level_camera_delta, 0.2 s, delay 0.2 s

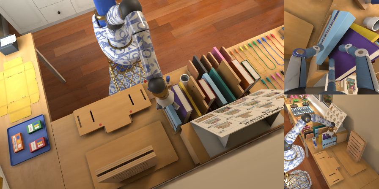R 65 947 379, 26 97 4, 88 -25 39, 46, tips 0 -33 146, 26 15 146, -27 15 146. Base. Camera 1129, -8 90 42, 100 9 0

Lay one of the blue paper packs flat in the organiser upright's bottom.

R506529502500499500503t500500500i502501500m498501500 B500500500
